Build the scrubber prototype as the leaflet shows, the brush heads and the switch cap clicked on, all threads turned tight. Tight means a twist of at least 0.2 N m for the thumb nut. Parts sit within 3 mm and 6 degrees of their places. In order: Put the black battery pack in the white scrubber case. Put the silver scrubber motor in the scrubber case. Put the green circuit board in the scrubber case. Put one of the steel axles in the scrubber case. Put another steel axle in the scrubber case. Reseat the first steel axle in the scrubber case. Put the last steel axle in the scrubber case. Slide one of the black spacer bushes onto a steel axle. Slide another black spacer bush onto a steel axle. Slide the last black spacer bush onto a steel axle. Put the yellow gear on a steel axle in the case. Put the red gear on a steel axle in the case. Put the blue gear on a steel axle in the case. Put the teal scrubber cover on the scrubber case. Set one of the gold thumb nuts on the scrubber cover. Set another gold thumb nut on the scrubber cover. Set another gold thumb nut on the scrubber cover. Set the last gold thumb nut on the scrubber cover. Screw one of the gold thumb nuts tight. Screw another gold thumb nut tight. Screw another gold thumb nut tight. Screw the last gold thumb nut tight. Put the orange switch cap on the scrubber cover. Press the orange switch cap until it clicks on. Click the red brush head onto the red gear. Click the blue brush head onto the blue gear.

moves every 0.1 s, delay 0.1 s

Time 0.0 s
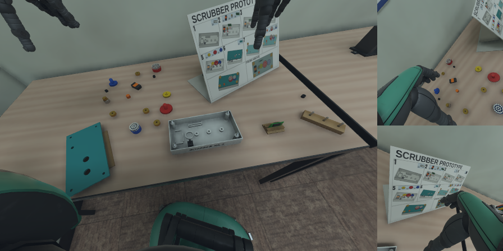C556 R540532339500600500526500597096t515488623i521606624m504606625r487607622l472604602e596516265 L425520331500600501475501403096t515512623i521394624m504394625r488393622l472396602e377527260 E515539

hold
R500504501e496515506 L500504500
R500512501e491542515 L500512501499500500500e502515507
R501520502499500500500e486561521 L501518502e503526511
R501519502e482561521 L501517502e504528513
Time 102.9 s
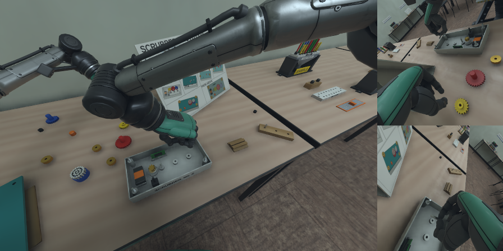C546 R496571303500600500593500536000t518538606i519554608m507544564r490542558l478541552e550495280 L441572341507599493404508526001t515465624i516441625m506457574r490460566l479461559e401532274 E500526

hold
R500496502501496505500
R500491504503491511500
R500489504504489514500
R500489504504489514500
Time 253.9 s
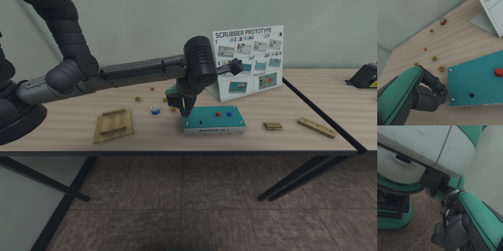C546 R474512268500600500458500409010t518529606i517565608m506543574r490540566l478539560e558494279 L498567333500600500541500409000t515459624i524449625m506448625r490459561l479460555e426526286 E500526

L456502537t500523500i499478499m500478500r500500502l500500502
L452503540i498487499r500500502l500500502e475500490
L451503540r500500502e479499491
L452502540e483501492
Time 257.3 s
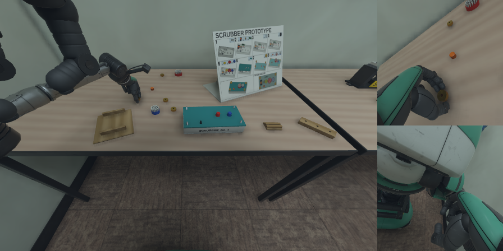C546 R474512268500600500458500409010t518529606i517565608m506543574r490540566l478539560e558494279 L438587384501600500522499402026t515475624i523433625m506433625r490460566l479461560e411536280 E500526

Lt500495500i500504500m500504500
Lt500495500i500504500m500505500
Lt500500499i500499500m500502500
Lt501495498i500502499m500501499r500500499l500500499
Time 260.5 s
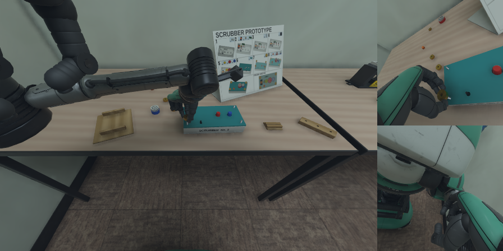C546 R474512268500600500458500409010t518529606i517565608m506543574r490540566l478539560e558493279 L501571331500600500541500409018t514470624i523436625m506438625r490457556l478458551e428527287 E500526

L500504500
L500502500
hold
hold
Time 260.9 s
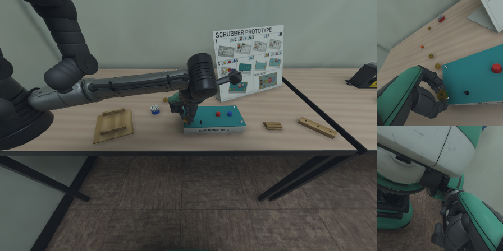C546 R474512268500600500458500409010t518529606i517565608m506543574r490540566l478539560e558493279 L501573331500600500541500409018t514470624i523436625m506438625r490457556l478458551e428529287 E500526

hold
L500500499
hold
L500501499
L500501500
L500502500
L500502500
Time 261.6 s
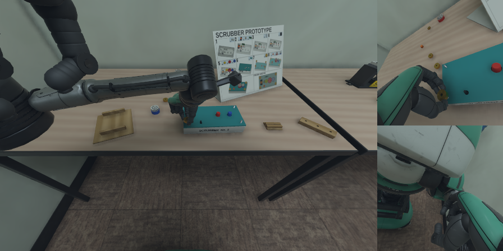C546 R474512268500600500458500409010t518529606i517565608m506543574r490540566l478539560e558493279 L501574331500600500541500409018t514470624i523436625m506438625r490457556l478458551e428529287 E500526

L500503499
L500503499
L500503499
L500502500
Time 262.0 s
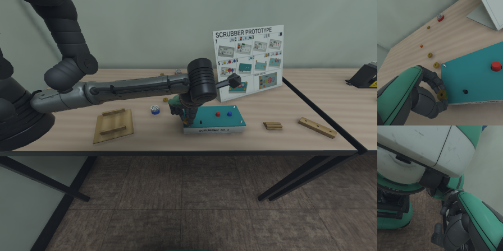C546 R474512268500600500458500409010t518529606i517565608m506543574r490540566l478539560e558493279 L501575331500600500541500409018t514470624i523436625m506438625r490457556l478458551e428530287 E500526

L500501500
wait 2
Lt501491498
Lt500496499i500502499m500502499
Lt500501500i500499500m500499500
hold
Lt500501500i500498500m500498500
Lt500502500i500498500m500498500
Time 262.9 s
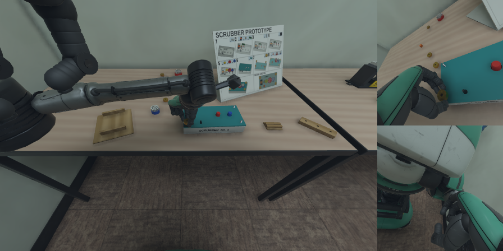C546 R474512268500600500458500409010t518529606i517565608m506543574r490540566l478539560e558493279 L501575331500600500541500409022t514472624i523435625m506436625r490457556l478458551e428530287 E500526

Lt500504500i500496500m500496500
Lt500509500i500491500m500490500r500502504l500501504
Lt501513500i500487500m500486500l500501503
Lr500502506l501502506
Ll500501503
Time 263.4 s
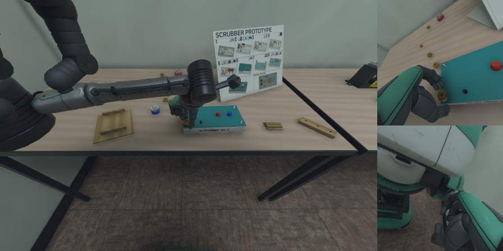C546 R474512268500600500458500409010t518529606i517565608m506543574r490540566l478539560e558493279 L501575331500600500541500409044t515483624i524423625m506423625r490459559l478459554e428530287 E500526

Lr500500504l500500503
Lr500500502l500500502
Lr500500502l501501502
Lr500500502l501500501
Ll501500501
L500499500l500500501
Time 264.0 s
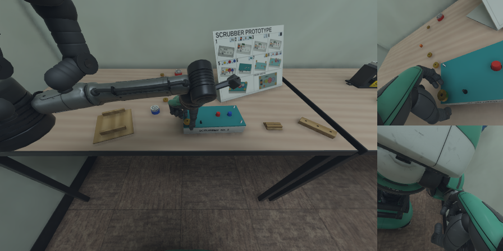C546 R474512268500600500458500409010t518529606i517565608m506543574r490540566l478539560e558493279 L501575331500600500541500409051t515487624i524420625m506420625r490459565l479461559e428530287 E500526

L499489503
L496476509
L487477525r500501500e496487499
L477488544e493491498
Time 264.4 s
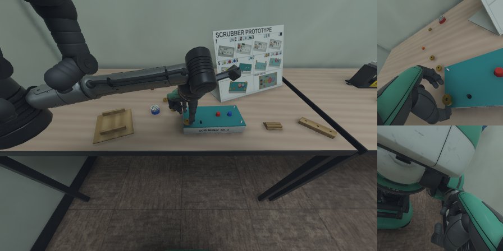C546 R474512268500600500458500409010t518529606i517565608m506543574r490540566l478539560e558493279 L500569334500600500541500409051t515487624i524420625m506420625r490459566l478461560e428528287 E500526

L471497556e496497499
L470499560
L475512548
L484528531
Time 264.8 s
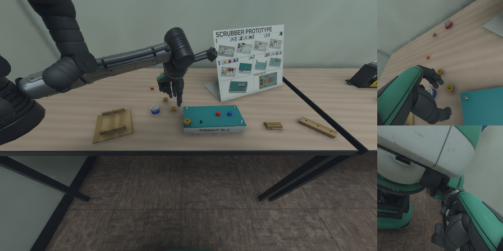C546 R474512268500600500458500409010t518529606i517565608m506543574r490540566l478539560e558493279 L488568357500600499541499409051t515487624i524420625m506420625r490460566l478461560e426526286 E500526

L492533515
L497528505
L500518500e499505500
L500510499
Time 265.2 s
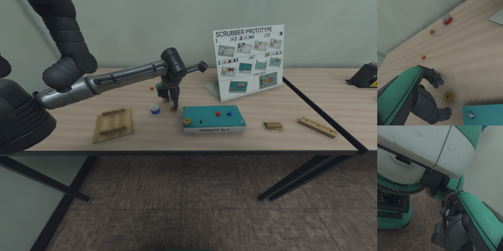C546 R474512268500600500458500409010t518529606i517565608m506543574r490540566l478539560e558493279 L485580362500600499541500409051t515487624i524420625m506420625r490460566l478461560e427531286 E500526

L500504500
L500502500
hold
hold
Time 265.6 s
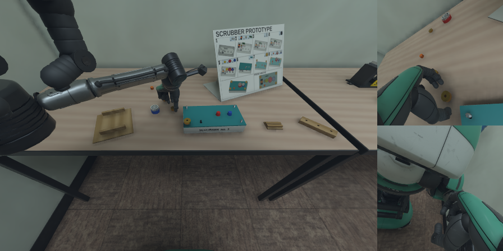C546 R474511267500600500458500409010t518529606i517565608m506543574r490540566l478539560e558493279 L485582362500600500541500409051t515487624i524420625m506420625r490460566l478461560e427532286 E500526

L500505500500506500500t500499500i500501500
L500510500500511500500t500495500i500505500m500504500
L499511500500509500500
L500508500500505500500t500495500i500505500m500504500
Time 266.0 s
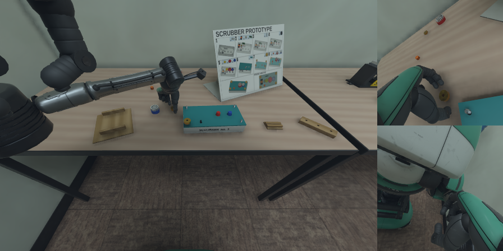C546 R474511267500600500458500409010t518529606i517565608m506543574r490540566l478539560e558493279 L485585362500600500532500405046t515484624i524423625m506422625r490460566l478461560e425533286 E500526

L500505500t500496500i500504500m501504500
Lt500496500m501504500
Lt500497500i500501500m500501500
L500503500t500492499i500503500m500503500r500499498l500500498
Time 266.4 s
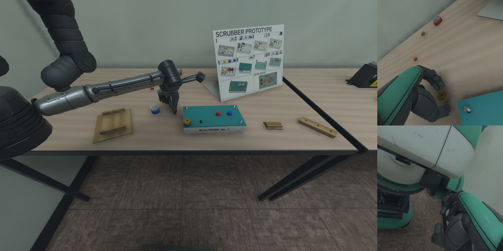C546 R474511268500600500458500409010t518529606i517565608m506543574r490540566l478539560e558493279 L485586363500600500530500405038t515481624i523427625m507427625r490460566l478461560e424534286 E500526

Lt501488498i500506499m500504499r500500497l501500497
Lt501489498m500505499r500500497
Lt501492499i499506499m500504499r500500497l501499497
L501500498t500495499i499506499m500504499r500500497
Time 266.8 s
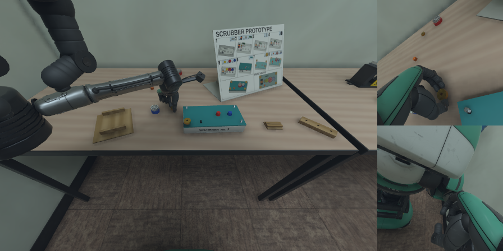C546 R474511268500600500458500409010t518529606i517565608m506543574r490540566l478539560e558493279 L485586363500600500530500405024t516470623i524430624m506432624r490460563l479461557e424534286 E500526

L500499498i500505500r500500497l500500498
L500498499t500496499i500504500m500504500r500500497l500500498
Lt500495499l500500498
Lt500494499i500504500r500499498l500499498
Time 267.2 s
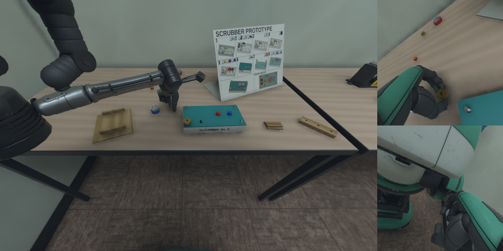C546 R474511267500600500458500409010t518529606i517565608m506543574r490540566l478539560e558493279 L485586362500600500530500405020t516469623i523434625m507434624r490460559l479460554e424534285 E500526

Lm500504499l500499498
Lt500493499i499505500r499499498
Lt501492498i499505499m499505499r499499499l500499499
Ll500499499
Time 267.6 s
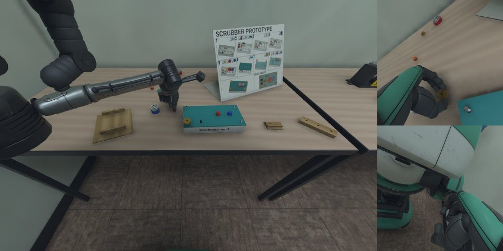C546 R474511267500600500458500409010t518529606i517565608m506543574r490540566l478539560e558493279 L485586363500600500530500405019t516469623i524435626m507434625r490459557l478459552e424534286 E500526

Lt501491498i500505499m500505499r500498499
L500498500
L500487500i499505499
L501475499
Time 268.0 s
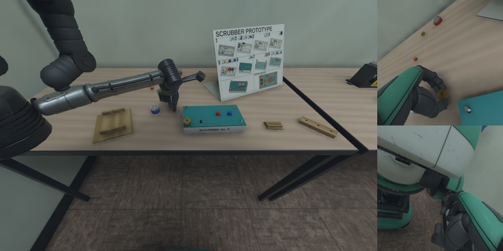C546 R474511267500600500458500409010t518529606i517565608m506543574r490540566l478539560e558493279 L485585363500600500530500405018t516468624i524435626m506435625r490457556l478458551e424534286 E500526

L506463496500498500500e504482501
L514459491500497500500e509480502
L525466485500495500500e517484504
L532481480500493500500e523490505
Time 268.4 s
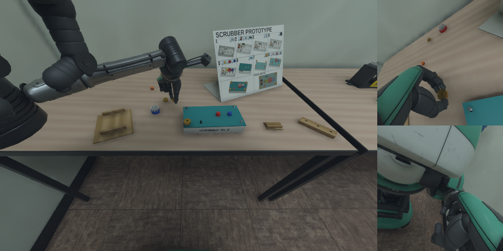C546 R474512268500600500458500409010t518529606i517565608m506543574r490540566l478539560e558493279 L488570360500600500533500406018t516468624i523435626m506435625r490457556l478458551e426528286 E500526

L529490482500493500500
L521494487500495500500
L510498493500497500500
L503499498
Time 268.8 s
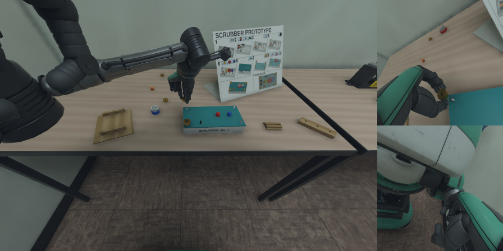C546 R474512268500600500458500409010t518529606i517565608m506543574r490540566l478539560e558494279 L499567354500600500541500409018t516468624i523435626m506435625r490457556l478458551e434525288 E500526

hold
hold
L501506498
L502512497
L501513498
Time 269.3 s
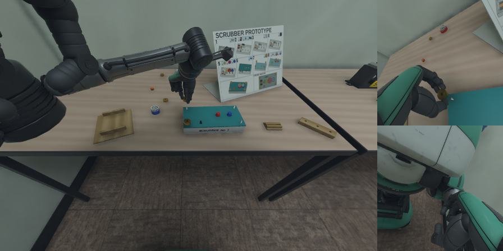C546 R474512268500600500458500409010t518529606i517565608m506543574r490540566l478539560e558494279 L500568353500600500541500409018t516468624i523435626m506435625r490457556l478458551e435526288 E500526

L501509500
L500506500
L500504499
hold
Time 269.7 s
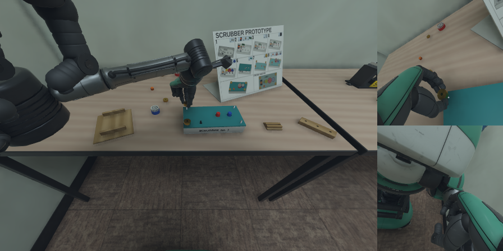C546 R474512268500600500458500409010t518529606i517565608m506543574r490540566l478539560e558493279 L500572353500600500541500409018t516468624i523435626m506435625r490457556l478458551e435528288 E500526

hold
L500500500
hold
hold
hold
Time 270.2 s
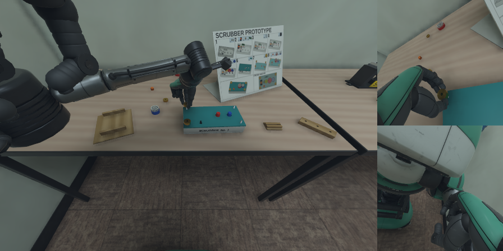C546 R474512268500600500458500409010t518529606i517565608m506543574r490540566l478539560e558494279 L500573353500600500541500409018t516468624i523435626m506435625r490457556l478458551e435528288 E500526

hold
Lt502490497i499506498m500505498
L500500500
L499501500
L499502500t501492498i500504499
L500503500t500494498m500503499
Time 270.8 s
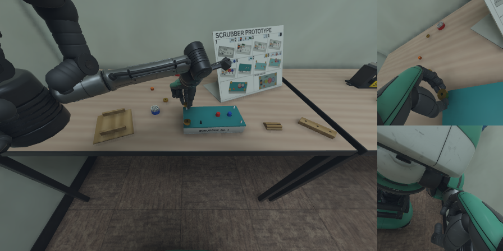C546 R474512268500600500458500409010t518529606i517565608m506543574r490540566l478539560e558494279 L500573353500600500541500409018t517469624i523435625m507435625r490457556l478458551e435528288 E500526

L500503499
L500503499
L500502500
L500502500
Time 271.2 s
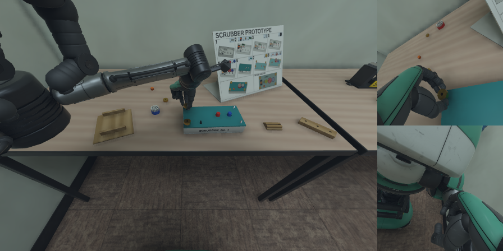C546 R474512268500600500458500409010t518529606i517565608m506543574r490540566l478539560e558494279 L500575353500600500541500409019t516469624i524435625m507435625r490457556l478458551e435529288 E500526

hold
hold
hold
Lt500497500i499502500m500502500
Lt500500501i500501500m500501500
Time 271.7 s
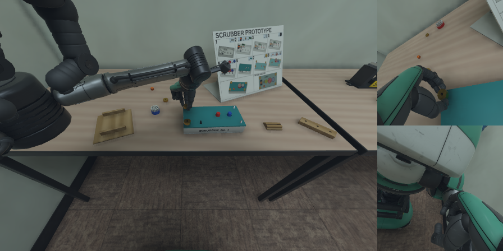C546 R474512268500600500458500409010t518529606i517565608m506543574r490540566l478539560e558494279 L500575353500600500541500409019t516469624i524435625m507435625r490457556l478458551e435529288 E500526

Lt500501500i500499500m500499500
Lt500501499i500498499m500498499
Lt500502499i500497499m500497499
Lt500503500i500497500m500497500
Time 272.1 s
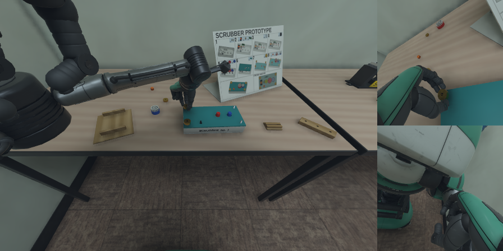C546 R474512268500600500458500409010t518529606i517565608m506543574r490540566l478539560e558494279 L500575353500600500541500409022t516471624i524433625m507433625r490457556l478458551e435529288 E500526

Lt500509501i500492501m500492501r500502504l500501503
Lt499514501i500488501m500488501r500501503
Li500490500r500502507l501502506
Ll500501503
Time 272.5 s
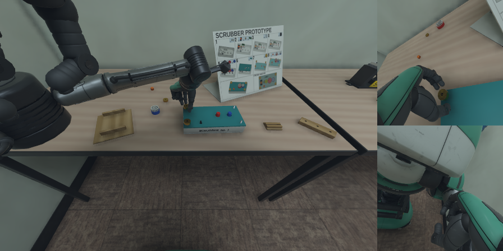C546 R474512268500600500458500409010t518529606i517565608m506543574r490540566l478539560e558494279 L500575353500600500541500409044t516482625i524423626m507423626r490458559l478459554e435529288 E500526

Lr500500504l500500503
Lr500500502l500500502
Lr500500502
hold
Ll501500501
hold
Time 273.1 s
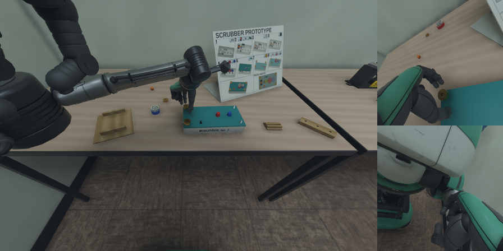C546 R474512268500600500458500409010t518529606i517565608m506543574r490540566l478539560e558494279 L500575353500600500541500409051t515486625i524420625m507420626r490459565l478460558e435529288 E500526

L496494501
L489485505500501500500l500501501
L474484511500502500500e481491496
L456491518500503500500e470494493
L444497523499504500500e464499490
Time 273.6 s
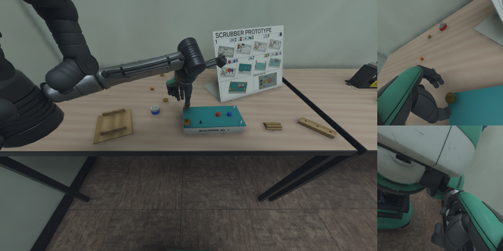C546 R474512268500600500458500409010t518529606i517565608m506543574r490540566l478539560e558494279 L495571356500600500540500408051t515486625i524420625m507420626r490459566l479461560e431527287 E500526

L440499525500505500500e464502488
L440499525500505500500e467503487
L441499525500504500500e472502487
L443500524500504500500e478502489
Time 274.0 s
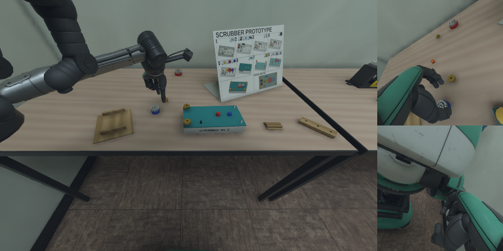C546 R474512268500600500458500409010t518529606i517565608m506543574r490540566l478539560e558493279 L471570366500600500534500406051t515486625i524420625m507420626r490459566l478461560e417527283 E500526

L448500521501504500500e482502491
L459500517
L472500512501502500500
L483499507
